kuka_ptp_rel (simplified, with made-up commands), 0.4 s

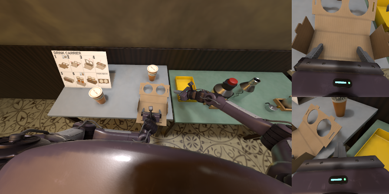R joints 46 47 -76 73 -17 14 -129, 615 -165 62, 51 65 -56, 79 -61 2, 0. L joints 24 19 -93 89 62 -57 -142, 446 8 17, 79 2 -62, 2 -100 0, 110. Torso joints 832. Base. Camera 121 7 709, 54 7 -84, 13 -99 0

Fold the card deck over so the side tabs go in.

R: PTP_REL {A1 8.73, A2 -13.40, A3 -9.66, A4 -25.09, A5 -8.30, A6 20.78, A7 -10.61}
R: GRIP(0.4)
L: PTP_REL {A1 0.01, A2 -0.01, A3 -0.08, A4 0.04, A5 0.15, A6 -0.01, A7 -0.08}
